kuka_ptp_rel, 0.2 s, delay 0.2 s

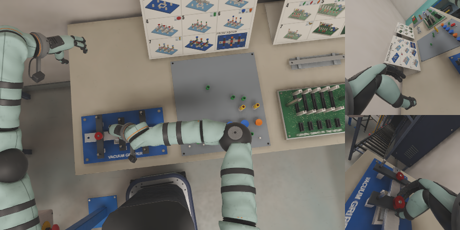R joints 75 33 -82 101 68 -54 49, 435 57 59, 0 0 -100, 51 86 0, 22, tips 5 22 104, 21 56 105, 5 57 105. L joints 91 31 -43 36 118 -95 -12, 662 123 296, 0 0 -100, -49 87 0, 50, tips 13 -8 105, 20 -71 106, 5 -71 106. Torso joints 299. Base. Camera 308 -125 1042, 17 -2 -99, -15 -99 0

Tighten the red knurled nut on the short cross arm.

R: PTP_REL {A1 0.38, A2 0.34, A3 -0.35, A4 -0.52, A5 2.00, A6 1.89, A7 -5.08}
R: GRIP(28.5)
R: SET_thumb({thumb_x 0.0, thumb_y -1.4, thumb_z 0.0})
R: SET_index({index_x 0.0, index_y 1.9, index_z 0.1})
R: SET_middle({middle_x 0.0, middle_y 1.2, middle_z 0.2})
L: PTP_REL {A1 0.05, A2 -0.08, A3 0.00, A4 -0.20, A5 -0.01, A6 0.00, A7 -0.10}
